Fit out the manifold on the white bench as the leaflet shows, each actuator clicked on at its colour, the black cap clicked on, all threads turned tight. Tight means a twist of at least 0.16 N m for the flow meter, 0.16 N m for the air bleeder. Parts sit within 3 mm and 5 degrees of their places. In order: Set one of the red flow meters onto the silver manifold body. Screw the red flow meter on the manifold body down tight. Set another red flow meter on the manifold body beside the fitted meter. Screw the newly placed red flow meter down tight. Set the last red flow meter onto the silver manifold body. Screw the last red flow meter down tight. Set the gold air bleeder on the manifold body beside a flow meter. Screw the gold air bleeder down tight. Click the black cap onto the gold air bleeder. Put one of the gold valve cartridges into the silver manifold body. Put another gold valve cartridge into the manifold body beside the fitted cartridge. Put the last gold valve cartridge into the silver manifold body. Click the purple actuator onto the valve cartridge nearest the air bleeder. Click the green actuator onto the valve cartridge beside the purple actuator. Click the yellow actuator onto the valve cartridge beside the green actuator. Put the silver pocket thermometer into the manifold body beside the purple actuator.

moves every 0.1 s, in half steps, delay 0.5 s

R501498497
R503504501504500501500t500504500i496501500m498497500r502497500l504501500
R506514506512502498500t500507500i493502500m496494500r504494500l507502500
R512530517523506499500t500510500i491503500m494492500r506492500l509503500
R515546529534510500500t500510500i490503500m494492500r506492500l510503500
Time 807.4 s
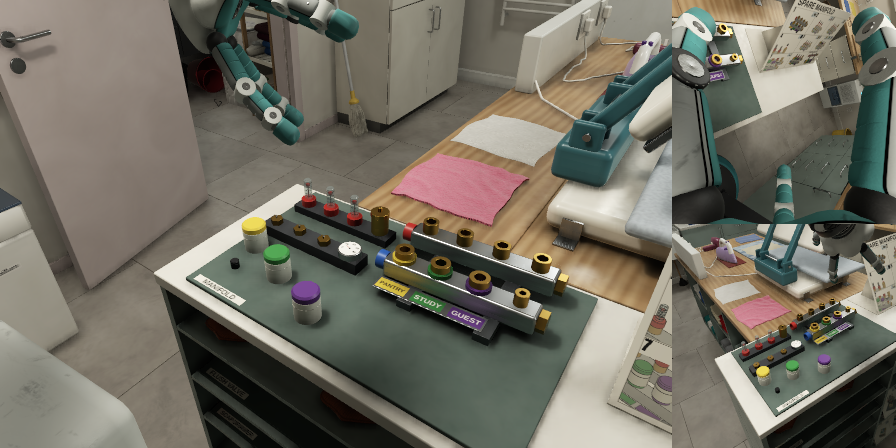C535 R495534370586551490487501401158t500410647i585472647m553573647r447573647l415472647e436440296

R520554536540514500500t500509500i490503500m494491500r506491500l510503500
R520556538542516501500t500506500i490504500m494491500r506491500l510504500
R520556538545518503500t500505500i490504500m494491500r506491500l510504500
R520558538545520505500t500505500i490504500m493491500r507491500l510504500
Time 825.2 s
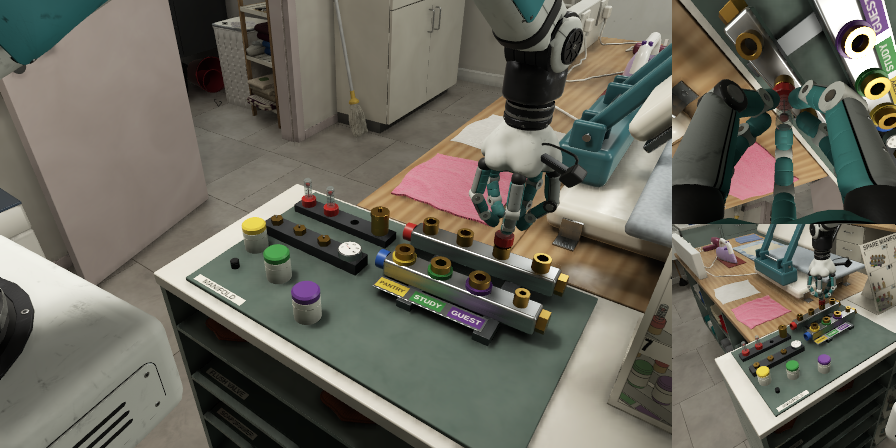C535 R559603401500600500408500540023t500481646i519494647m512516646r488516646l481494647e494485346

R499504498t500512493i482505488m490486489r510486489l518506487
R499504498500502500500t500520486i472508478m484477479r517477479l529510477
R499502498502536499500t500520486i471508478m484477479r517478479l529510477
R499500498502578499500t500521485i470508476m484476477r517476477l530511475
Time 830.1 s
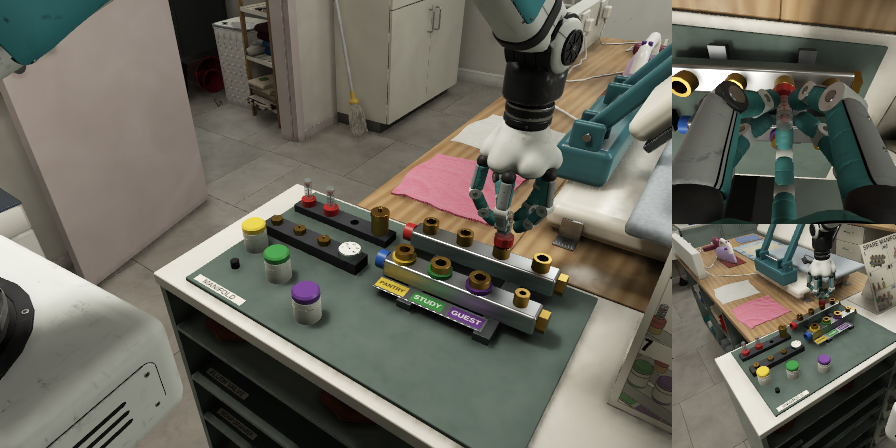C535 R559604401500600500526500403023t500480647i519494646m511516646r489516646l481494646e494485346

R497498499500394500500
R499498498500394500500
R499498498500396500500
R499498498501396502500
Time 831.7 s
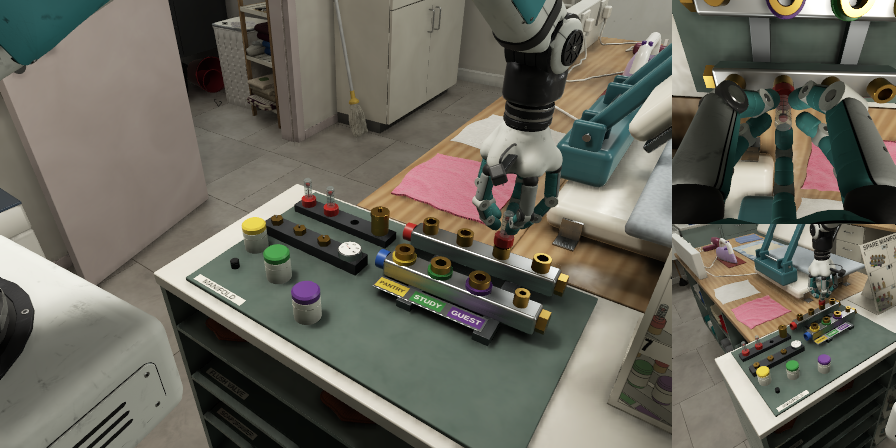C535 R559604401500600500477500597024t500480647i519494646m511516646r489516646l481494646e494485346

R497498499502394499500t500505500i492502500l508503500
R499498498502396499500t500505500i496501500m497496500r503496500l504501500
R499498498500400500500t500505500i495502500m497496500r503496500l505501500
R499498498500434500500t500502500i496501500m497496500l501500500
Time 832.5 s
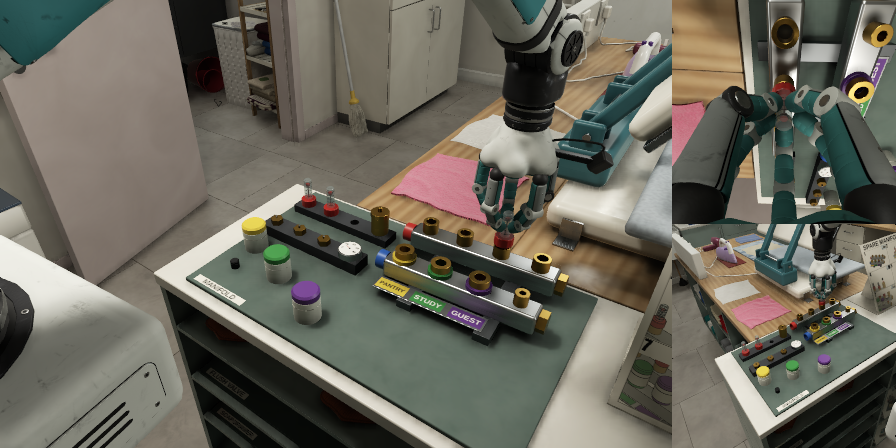C535 R559604401500600500402500479014t500485647i514495647m509512647r491512647l486495647e494485346

R499502498500582500500t500515491i479506486m489483487r513484486l520508486
R499500498500604500500t500519487i473508480m484478480r516478480l526509480
R497500499500610500500t500521485i471509477m482476477r517476477l529509477
R497500499500610500500
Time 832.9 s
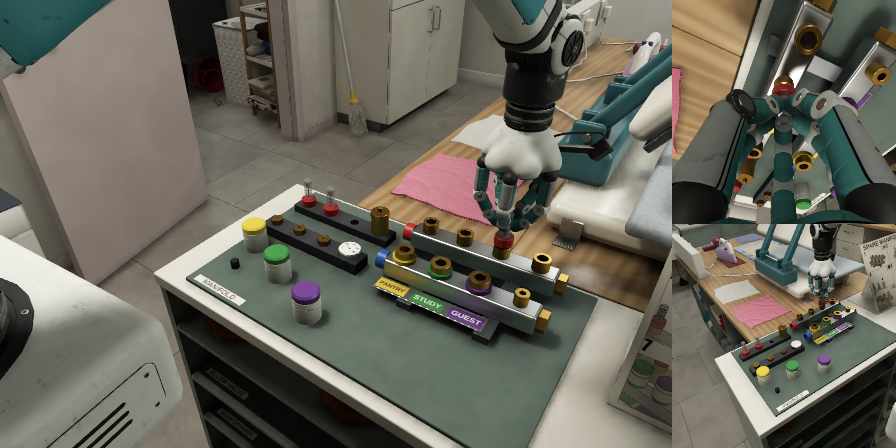C535 R559604401500600500408500460009t500488646i512496646m507510646r492510646l488496646e494486346

R497500499500610500500t500521485i471510476r517476477
R497500499500608500500i470510475m482475476r518475476l529510475
R497500499500608500500t500522484
R497500499500608500500l530510475
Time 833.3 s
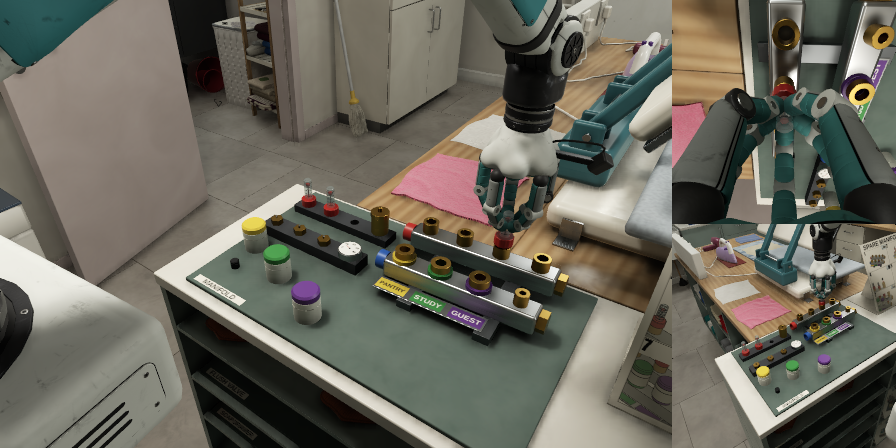C535 R559604401500600500401500517009t500488646i512496645m508510645r493510645l489497645e494486346

R497500499500608500500
R497500499500608500500i469510474m481475475r518475475
R497500499500610500500
R497500499500610500500
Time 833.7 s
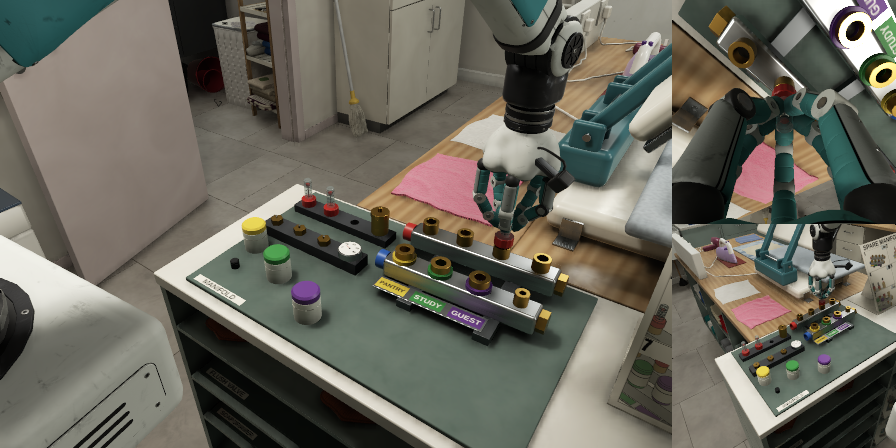C535 R559604401500600500444500583009t500488645i512496645m508510645r493510645l489497645e494486346

R497500499500608500500
R497500499500608500500
R498500501500608500500
R498500501502608499500
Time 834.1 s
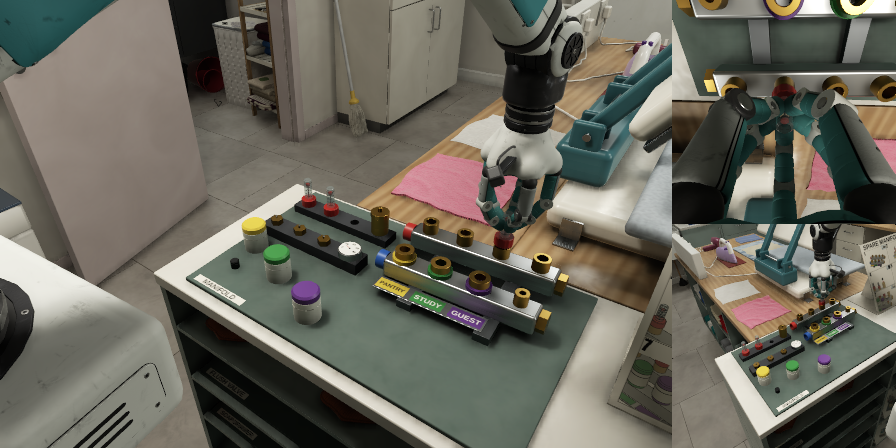C535 R559604401500600500520500598008t500488645i512496645m507510645r493510645l489497645e494486346

R498500501502608499500
R500500500500608500500
R500500500500608500500
R500500500500610500500
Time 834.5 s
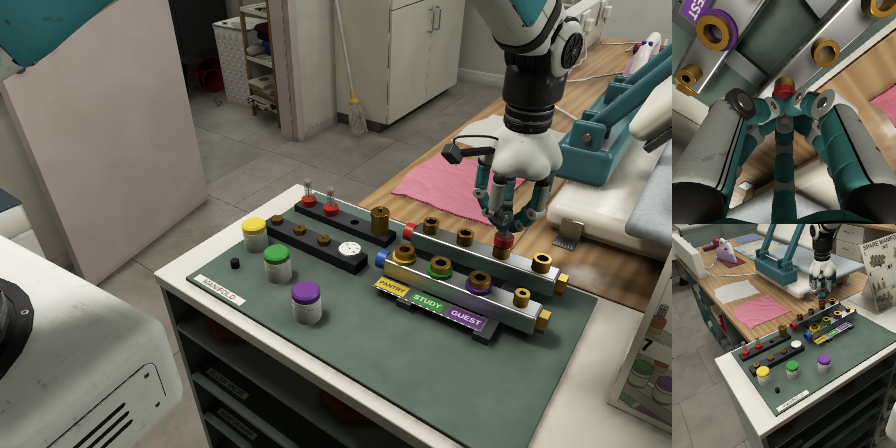C535 R559604401500600500584500553009t500488645i512496645m507510645r493510645l489497645e494486346

R499500498500610500500
R499500498500608500500
R499500498500608500500
R499500498500608500500
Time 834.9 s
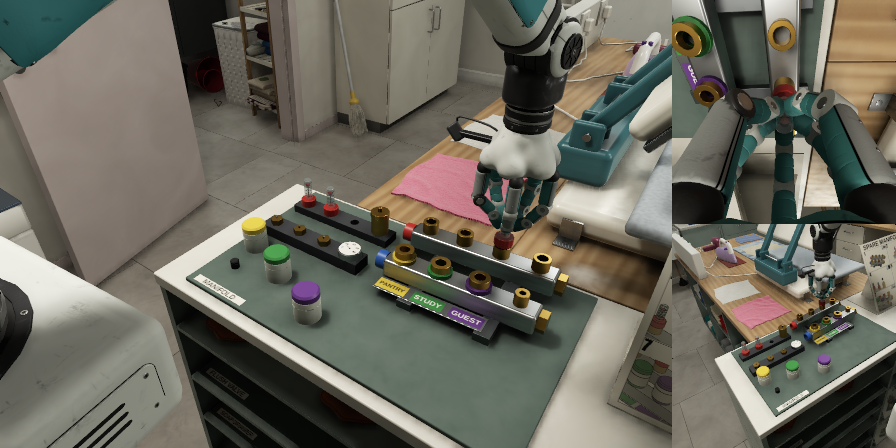C535 R559605401500600500597500477008t500488645i512496645m507510645r493510645l489497645e494486346

R499500498499608498500t500522484i469511473m481474474l531509474
R499500498499608498500
R499500498502608499500
R499498498502592499500t500514491i480507486m488483486r512483486l520506486
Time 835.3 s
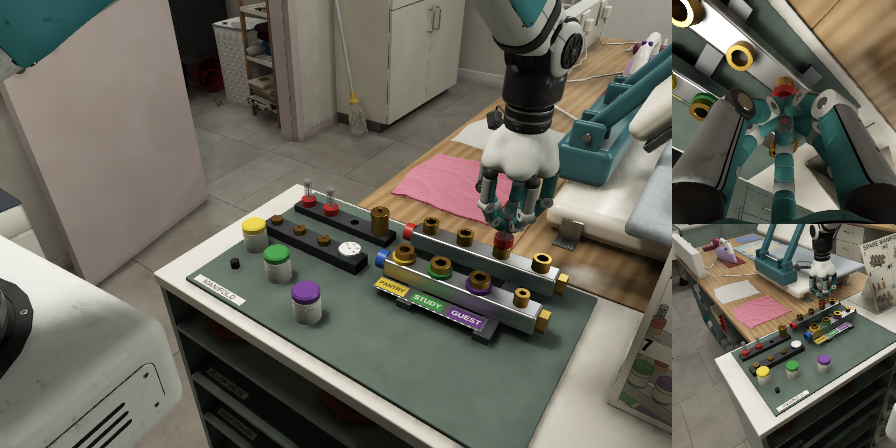C535 R559605401499600500551500414009t500488645i512496645m507510645r493510645l489497645e494486346

R499496498500552500500t500502499i496501498m498497498r502497498l504501498
R499494498t500499500i501500500m500501500r500501500l499500500
R499494498
Rt500500499m500500499r500500499l500500499
